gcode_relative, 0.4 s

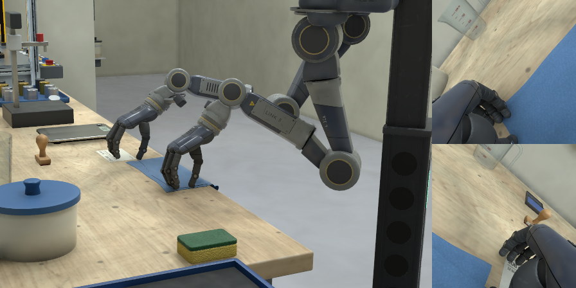R 589 132 921, 12 12 -99, 70 70 17, 47, tips 15 16 124, 21 77 125, 4 77 125, -13 78 122, -27 80 109. L 365 301 916, -4 10 -99, -83 -55 -2, 25, tips 15 -27 124, 21 -66 125, 4 -67 125, -12 -68 122, -28 -70 109. Camera -216 1766 1401, 31 -92 -24, -94 -33 1

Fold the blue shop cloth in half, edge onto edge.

T1 G91 G1 X9.5 Y9.1 Z-0.6 A0.0 B0.0 C0.0 S47.5
T1 M100 (thumb) 0.1 -1.1 1.0
T2 G91 G1 X4.0 Y5.1 Z-1.0 A-0.3 B0.2 C5.0 S44.5
T2 M100 (thumb) 0.0 2.3 -0.1
T2 M100 (index) 0.0 -5.8 -0.2
T2 M100 (middle) 0.0 -1.0 0.0
T2 M100 (ring) 0.0 -0.9 0.1
T2 M100 (little) 0.0 -1.0 0.0
